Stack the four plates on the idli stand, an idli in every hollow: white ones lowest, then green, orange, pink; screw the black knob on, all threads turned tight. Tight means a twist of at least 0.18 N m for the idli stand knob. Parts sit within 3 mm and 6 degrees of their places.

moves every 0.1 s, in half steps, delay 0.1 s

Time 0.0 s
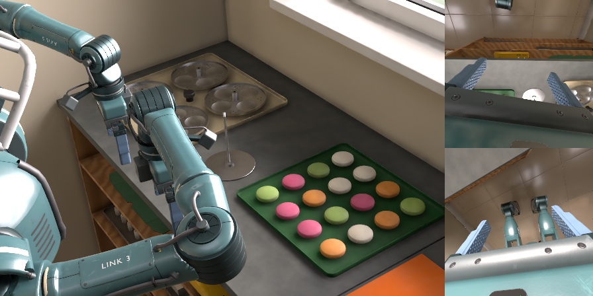C534 R457704506500600499533499405110e480664437 L424708568500600500467500594110e360642604

hold
B500502497
B502506490
B504511481
B505517471
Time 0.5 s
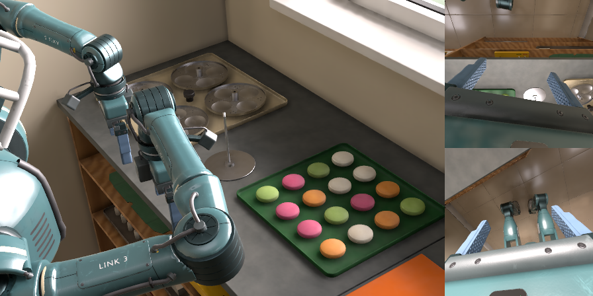C534 R457704506500600500530500405110e478664436 L427708569500600500470500595110e364642607

B506522463
B508527456
B510530450
B511533445
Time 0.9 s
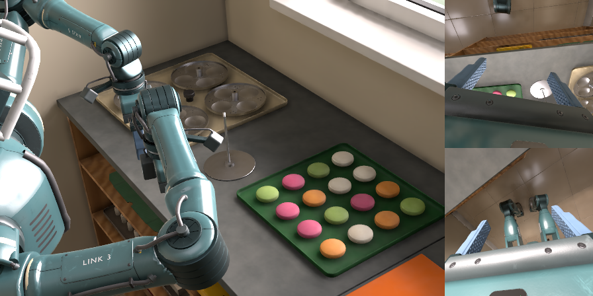C534 R460704507500600500517500401110e472664435 L438708573500600500482500598110e381642619

B511534442
B511535441
B511534443
B511533444
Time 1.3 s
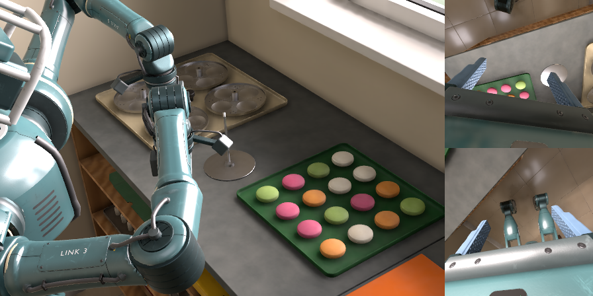C534 R464704507500600500501500400110e465664434 L452708575500600500498500600110e400642629

B510530448
B508527454
B507523460
B506519468
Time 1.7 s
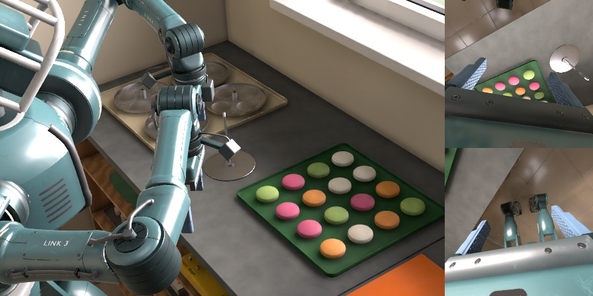C534 R468704506500600500485499401110e455664434 L468708576500600500515500599110e429642638

B504513477
B502508487
hold
hold
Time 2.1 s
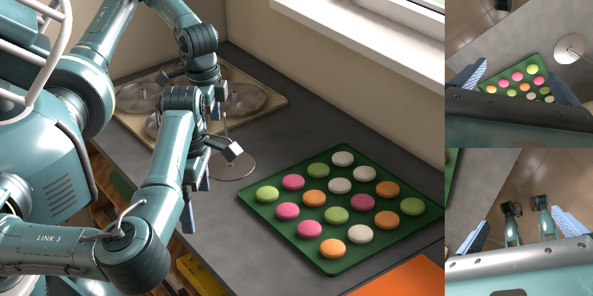C534 R469704506500600500480499402110e453664434 L472708575500600500519500598110e436642639

hold
hold
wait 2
L502498501500498500500
L507498506498492499500
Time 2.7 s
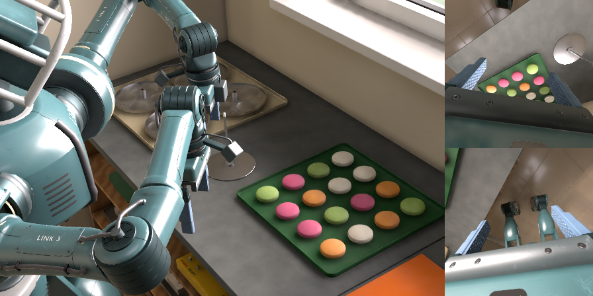C534 R469704506500600500480499402110e453664434 L472708575500600500519500598110e436642639

L514496510496484499500
L519492515493478496500
L521490520491472495500e479514515
L527490524490466497500e479512515
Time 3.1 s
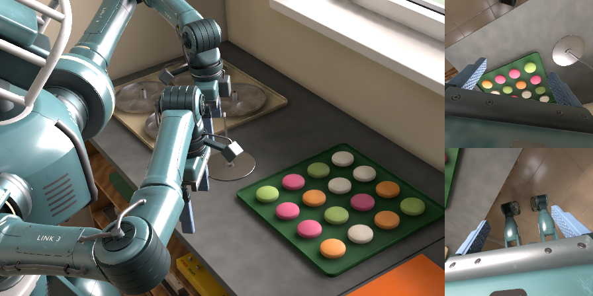C534 R469704506500600500480500402110e453664434 L475707578502600496506504600110e432645642

L533488530488460497500e478520519
L536488535484454498500e475530522
L537490539482448499500e475538524
L538494542479446500500e477542523
